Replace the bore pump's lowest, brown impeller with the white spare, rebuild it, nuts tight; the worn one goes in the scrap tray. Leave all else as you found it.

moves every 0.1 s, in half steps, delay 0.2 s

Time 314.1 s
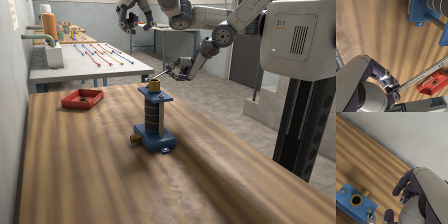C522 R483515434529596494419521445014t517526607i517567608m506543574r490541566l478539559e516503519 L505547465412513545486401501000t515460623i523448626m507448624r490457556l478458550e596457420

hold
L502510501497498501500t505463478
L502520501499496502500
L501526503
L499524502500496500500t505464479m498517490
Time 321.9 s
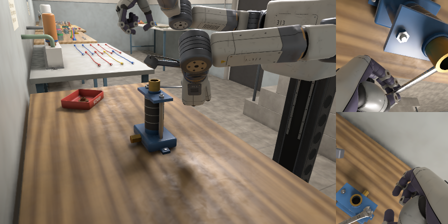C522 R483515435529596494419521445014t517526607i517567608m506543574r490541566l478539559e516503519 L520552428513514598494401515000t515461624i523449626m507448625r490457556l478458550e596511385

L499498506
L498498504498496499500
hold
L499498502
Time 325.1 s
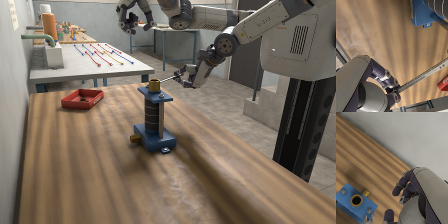C522 R483515434529596494419521445014t517526607i517567608m506543574r490541566l478539559e516503519 L511552462424514563484401503000t515461624i523449625m507448625r490457556l478458550e600475392

hold
Li495519490m498516489
hold
hold
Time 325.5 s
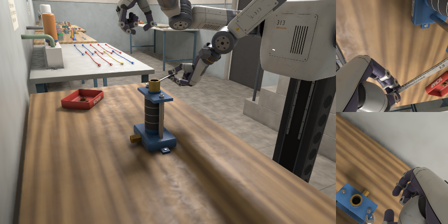C522 R483515434529596494419521445014t517526607i517567608m506543574r490541566l478539559e516503519 L508551464416514553483401501000t515461624i523449625m507448625r490457556l478458550e595464409

hold
hold
L496504500498496499500
L494506499497492501500
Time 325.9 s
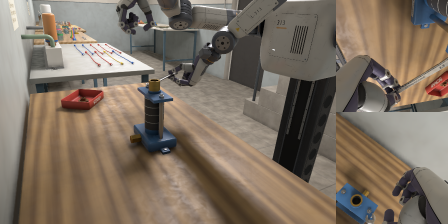C522 R483515434529596494419521445014t517526607i517567608m506543574r490541566l478539559e516503519 L508551464416514553483401501000t515461624i524449625m506448624r490457556l478458550e595464409

L493504497
L496502494500496500500
L497500492
L496500494
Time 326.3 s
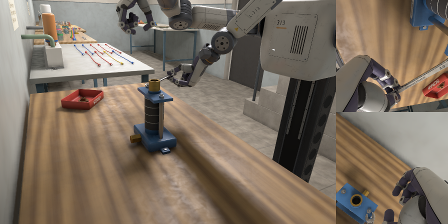C522 R483515434529596494419521445014t517526607i517567608m506543574r490541566l478539559e516503519 L506552463415515550484401501000t515461624i524449625m506448624r490457556l478458550e594462413

L497500497500502500500
L496500498
L500500496
L501498492
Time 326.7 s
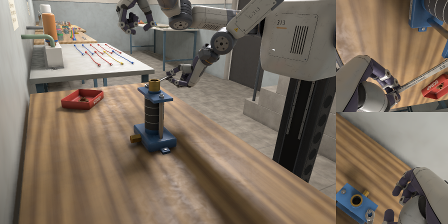C522 R483515434529596494419521445014t517526607i517567608m506543574r490541566l478539559e516503519 L506552462415515550483401501000t514461624i524449625m506448624r490457556l478458550e594463412

L502500490500502500500
L500500489
L499500491i495518491m499515491
L499500491500502500500
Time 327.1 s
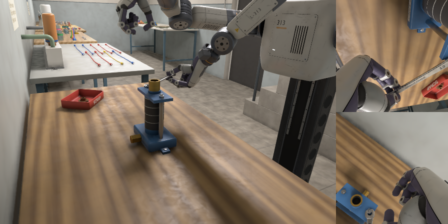C522 R483515434529596494419521445014t517526607i517567608m506543574r490541566l478539559e516503519 L506552461415515551483401501000t514461624i524449625m506448624r490457556l478458550e595464410

hold
L499500497m500514492
hold
hold
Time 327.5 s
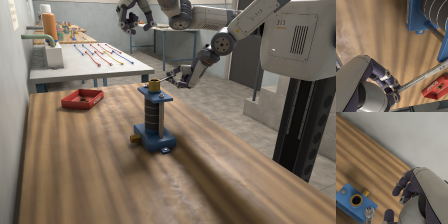C522 R483515434529596494419521445014t517526607i517567608m506543574r490541566l478539559e516503519 L506552459416515552484401501000t514461624i524449625m505448625r490457556l478458550e595465407

Lm498516490
L504500495500504500500t506463480i494520490m498519488
L514498488500514500500t506462478i494521489m498519487
L522498479500526500500m498519488e526550413
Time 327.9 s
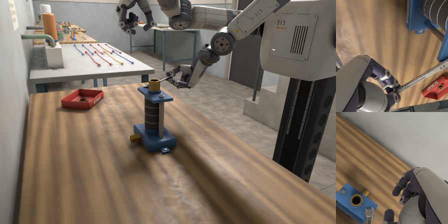C522 R483515434529596494419521445014t517526607i517567608m506543574r490541566l478539559e516503519 L506552459416515552483401501000t515461624i524449625m507448625r490457556l478458550e595465407

L527500472500536500500i494521488m499518488e537574394
L532500466500540500500
L533500458500542500500
L531500454500542500500
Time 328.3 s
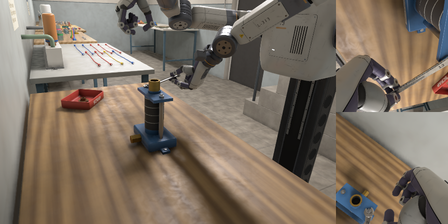C522 R483516434529596494419521445014t517526607i517567608m506543574r490541566l478539559e516503519 L510552456427515566484401504000t514461624i524449625m506448625r490457556l478458550e600474393

L529500454500544500500
L525500452500542500500e528584455
L521500450500542500500e516570472
L519502447500542500500e506550487
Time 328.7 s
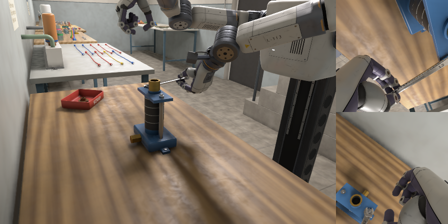C522 R483515434529596494419521445014t517526607i517567608m506543574r490541566l478539559e516503519 L515552450448515584486401509000t514461624i524449625m506448625r490457556l478458550e607491378

L515500445500542500500
L510500446500542500500
L506500446499542502500
L502500449500536500500e475534518
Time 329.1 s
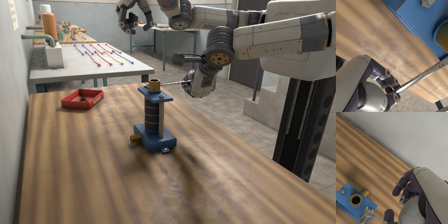C522 R483515435529596494419521445014t517526607i517567608m506543574r490541566l478539559e516503519 L519552442474515595488401512000t514461624i524449625m506448625r490457556l478458550e608502375

L502500455500528500500e478532516
L501500463500518500500e481518514
L500500474500510500500
hold
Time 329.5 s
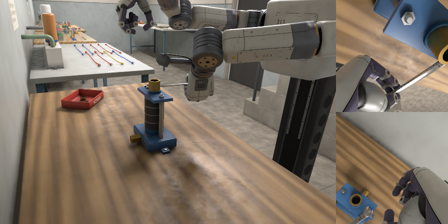C522 R483515435529596494419521445014t517526607i517567608m506543574r490541566l478539559e516503519 L520552435496515599491401514000t514461624i524449625m506448625r490457556l478458550e603508378

hold
hold
L501500483499500502500
L502500481499504502500
L501500477500506500500
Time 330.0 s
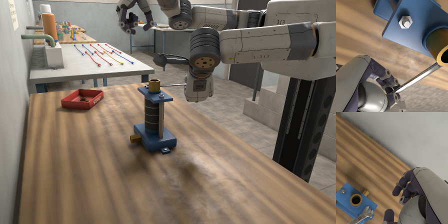C522 R483515435529596494419521445014t517526607i517567608m506543574r490541566l478539559e516503519 L520552434499515599492401515000t514461624i524449625m506448625r490457556l478458550e601509380

L500500476500508500500
L500500476500506500500
L500500476500508500500
L500500476500508500500
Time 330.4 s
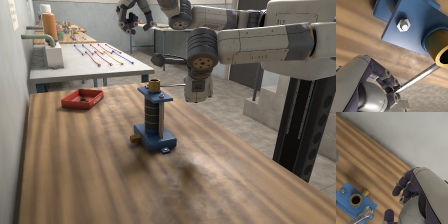C522 R483515435529596494419521445014t517526607i517567608m506543574r490541566l478539559e516503519 L520552433503515599493401515000t514461624i524449625m506448625r490457556l478458550e600509381

L500500476500508500500
L500500476499506502500
L498500475499506502500
L498500475498506499500
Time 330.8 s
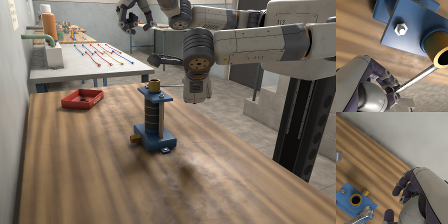C522 R483515435529596494419521445014t517526607i517567608m506543574r490541566l478539559e516503519 L520552431508514599493401515000t514461624i524449625m506448625r490457556l478458550e598510383

L498500475498508499500
L498500475500508500500
L497500477500508500500
L498500475500506500500
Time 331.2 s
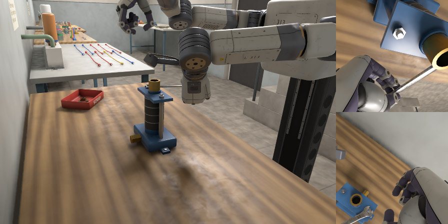C522 R483515435529596494419521445014t517526607i517567608m506543574r490541566l478539559e516503519 L520552430514515598494401516000t514461624i524449625m506448625r490457556l478458550e596510385

L497500477499506502500
L496500474499506502500
L496500474498508499500
L496500474498508499500
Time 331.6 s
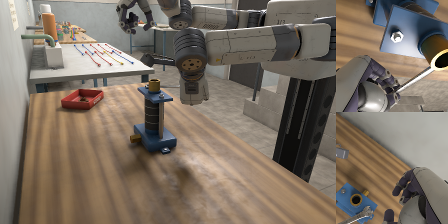C522 R483515435529596494419521445014t517526607i517567608m506543574r490541566l478539559e516503519 L520552428518514597495401516000t514461624i524449625m506448625r490457556l478458550e593511388

L494502473500506500500
L494502473499506502500
L502500496500500500500t507460475i494522488m499519487
hold
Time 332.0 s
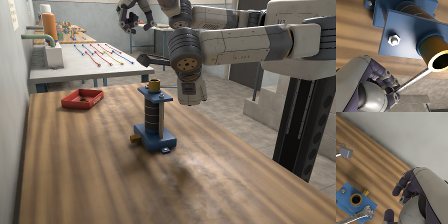C522 R483515435529596494419521445014t517526607i517567608m506543574r490541566l478539559e516503519 L520552427524514596495401516000t514461624i524449625m506448625r490457556l478458550e590512392

L501500494500498500500
hold
hold
hold
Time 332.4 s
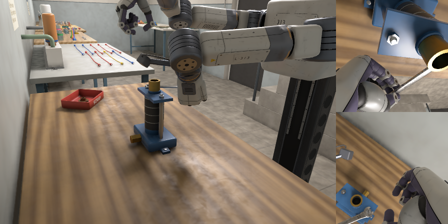C522 R483515434529596494419521445014t517526607i517567608m506543574r490541566l478539559e516503519 L520552428523514596495401516000t514461623i523449625m506448625r490457556l478458550e590512392

L502502494499494502500t506462477i494522489
L504502500499486502500t506463479i495521490m499518489
L506500502500482500500t506464480i495520490m499517489
L505500504500482500500t506465481
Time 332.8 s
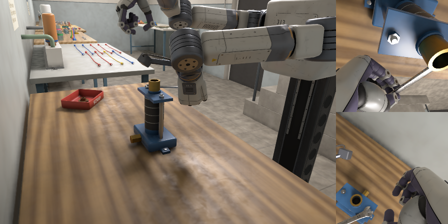C522 R483515434529596494419521445014t517526607i517567608m506543574r490541566l478539559e516503519 L520552428521515597496401516000t514461623i524449626m506448625r490457556l478458550e591511391

L505500504t505466482i495519490m499516490
hold
L511498505t505466482
L519498506t505467482i494518491
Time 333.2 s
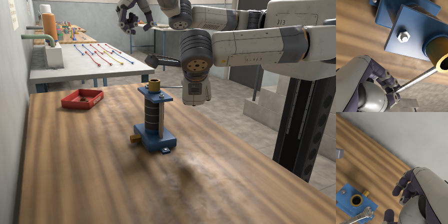C522 R483515434529596494419521445014t517526607i517567608m506543574r490541566l478539559e516503519 L520552428511515598494401516000t514461624i524449625m506448625r490457556l478458550e597511384

L524496504m499515490
L523496503
L514498502
hold
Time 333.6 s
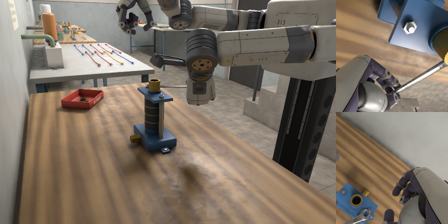C522 R483515434529596494419521445014t517526607i517567608m506543574r490541566l478539559e516503519 L524552429512515598494401516000t514461624i525449625m506448624r490457556l478458550e599511382

hold
Lt505467483m499514492
hold
L507488505503496499500
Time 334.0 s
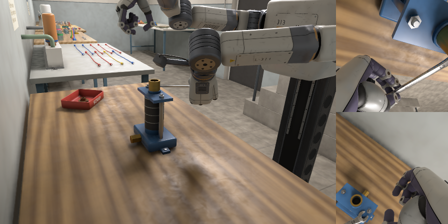C522 R483515434529596494419521445014t517526607i517567608m506543574r490541566l478539559e516503519 L525552429512515598494401516000t514461624i525449625m506448624r490457556l478458550e601511380

L519470517505492498500
L534456521508484497500e547478462
L548456521510476498500e572472448
L552468511507466499500e585478443
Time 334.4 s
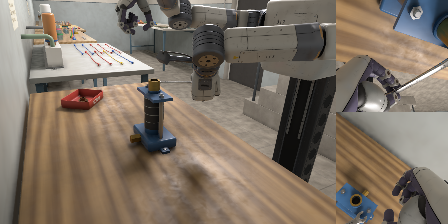C522 R483515434529596494419521445014t517526607i517567608m506543574r490541566l478539559e516503519 L527548432508513599493401513000t515461624i525449625m508448625r490457556l478458550e603510378

L546484505503462499500
L536494498500462500500
L526500496500462500500
L516500494502462501500
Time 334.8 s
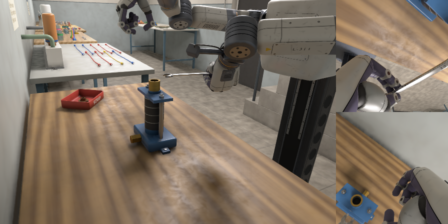C522 R483515434529596494419521445014t517526607i517567608m506543574r490541566l478539559e516503519 L535543434485509598489401508000t515461624i525449625m508448625r490457556l478458550e618505368

L505500493500460500500
L497502497500460500500
L489502504500462500500
L481504514500462500500e503464503
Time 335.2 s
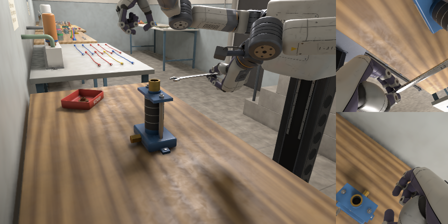C522 R483515434529596494419521445014t517526607i517567608m506543574r490541566l478539559e516503519 L537543432459509591488401504000t515461624i525449625m508448625r490457556l478458550e630504363

L470504524500462500500e484456511
L462504532500460500500
L457506534500460500500t506467482
L456506537500460500500e436394557
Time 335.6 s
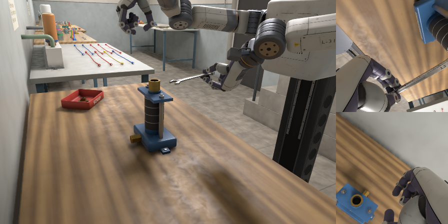C522 R483515434529596494419521445014t517526607i517567608m506543574r490541566l478539559e516503519 L532544435437509577487401501000t515461624i525449625m508448625r490457556l478458550e632498363

L455506539501462498500e418348600
L454504530500462500500
L453502519498462499500
L458502510497468501500
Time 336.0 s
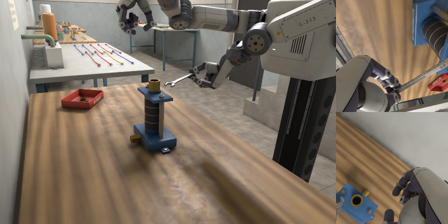C522 R483515434529596495419521445014t517526607i517567608m506543574r490541566l478539559e516503519 L522545442419509559487401497000t515461624i525449625m508448625r490457556l478458550e620478374

L468502508499476502500
L482502505500486500500
L492500503500492500500
hold
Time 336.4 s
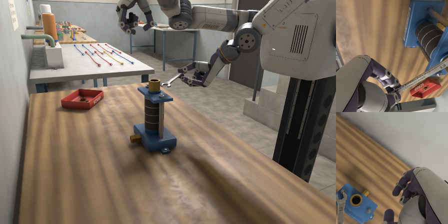C522 R483515434529596494419521445014t517526607i517567608m506543574r490541566l478539559e516503519 L514545444409508541489401495000t515461624i525449625m508448625r490457556l478458550e607458399

hold
hold
L497514501499500497500
L494528504499500493500t506468484
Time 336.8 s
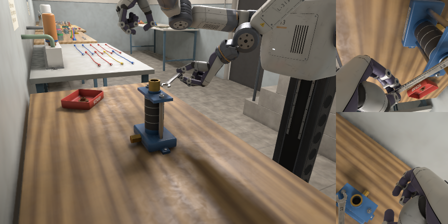C522 R483515434529596494419521445014t517526607i517567608m506543574r490541566l478539559e516503519 L514545444408508539489401495000t515461624i525449625m508448625r490457556l478458550e606456402

L491536505499500493500t506469484m497513492
L489532504501500494500
L495520502t505469485i493517492
Lt505470485m496513493
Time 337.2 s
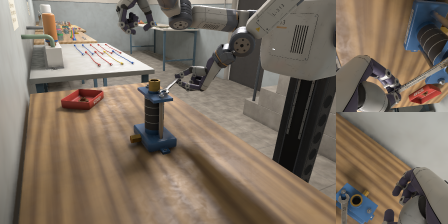C522 R483515434529596494419521445014t517526607i517567608m506543574r490541566l478539559e516503519 L512551445409512539485401495000t516461624i525449625m509448624r490457556l478458550e603459403

hold
L500500500
hold
hold
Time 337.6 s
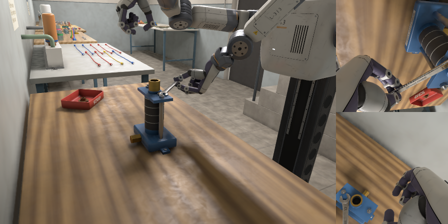C522 R483515434529596494419521445014t517526607i517567608m506543574r490541566l478539559e516503519 L512552445409513539484401495000t516461624i527449625m509448625r490457556l478458550e601461403

hold
L499498497
L498496495
L497496492500498500500
L499498493
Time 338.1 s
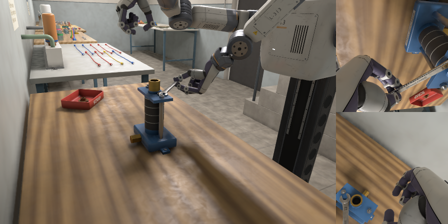C522 R483515434529596494419521445014t517526607i517567608m506543574r490541566l478539559e516503519 L512552444409513539484401495000t516461624i527449625m509448625r490457556l478458550e601461403

L498500495
L498500495
L496500494
L498500495498502499500
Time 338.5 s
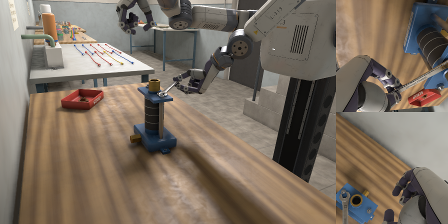C522 R483515434529596494419521445014t517526607i517567608m506543574r490541566l478539559e516503519 L511552443409513538484401494000t516461624i527449625m509448625r490457556l478458550e602461402

L500500496
L502500494
L503500493
L502500490500502500500
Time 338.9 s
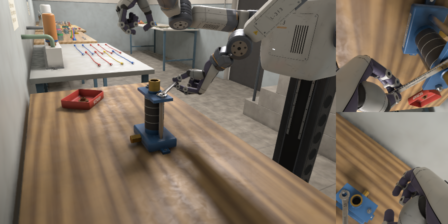C522 R483515434529596494419521445014t517526607i517567608m506543574r490541566l478539559e516503519 L511552442409514539483402495000t516461624i527449625m509448625r490457556l478458550e602462401

L502500490
L500500489
L501500494499502502500
Lt506470485i492517491
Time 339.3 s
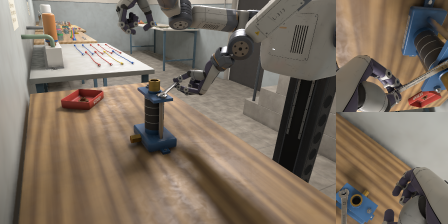C522 R483515434529596494419521445014t517526607i517567608m506543574r490541566l478539559e516503519 L511552440409514540483402495000t516461624i527449625m509448625r490457556l478458550e603463398

hold
hold
L509498495500508500500
L519498491501520498500
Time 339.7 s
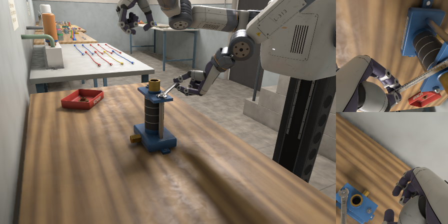C522 R483515434529596494419521445014t517526607i517567608m506543574r490541566l478539559e516503519 L511552440410513541484401496000t516461624i524449625m509448625r490457556l478458550e604463397

L529498482503530499500e552568400
L534500476502536501500e560588395
L534500471500540500500e561598404
L532500470500540500500
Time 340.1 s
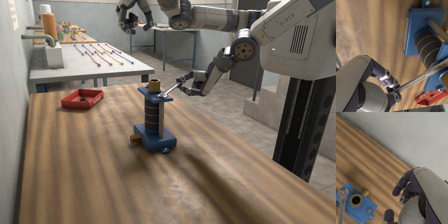C522 R483515434529596494419521445014t517526607i517567608m506543574r490541566l478539559e516503519 L514552438415513550483402497000t516461624i523449625m509448625r490457556l478458550e609470386

L529500467500540500500
L528500464500540500500
L525500463500540500500
L523500462500538500500
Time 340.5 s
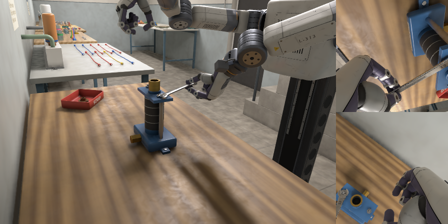C522 R483515434529596494419521445014t517526607i517567608m506543574r490541566l478539559e516503519 L521552433431513571483401502000t516461624i523449625m509448625r490457556l478458550e620488370

L521500461500538500500
L517498460500540500500i496517492m496514492
L515500456500540500500e488538502
L513500455500540500500e480536507
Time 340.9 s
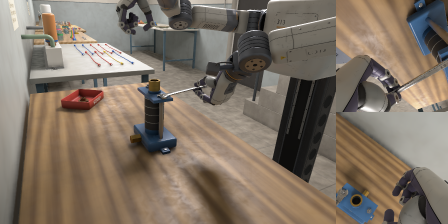C522 R483515434529596494419521445014t517526607i517567608m506543574r490541566l478539559e516503519 L527552426452513587484402506000t516461624i523449625m509448625r490457556l478458550e624498366

L511502455500538500500e471530511
L508500456500538500500e462514518
L504500456500538500500
L501500457500538500500
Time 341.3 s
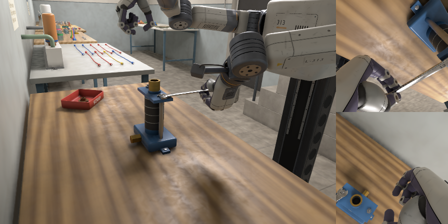C522 R483515434529596494419521445014t517526607i517567608m506543574r490541566l478539559e516503519 L530552418477513597486401510000t516461624i523449626m507447625r490457556l478458550e620505367

L501500463501530498500
L500500470501522498500
L502500481500512500500
Lt505471485i496517492
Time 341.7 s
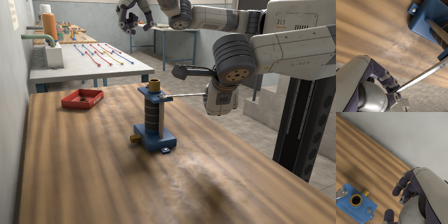C522 R483515434529596494419521445014t517526607i517567608m506543574r490541566l478539559e516503519 L531552411502513599489401513000t516461624i523448626m507447625r490457556l478458550e610507373

L504500500498496499500
L504500506498490499500i495516493
Li494514494
hold
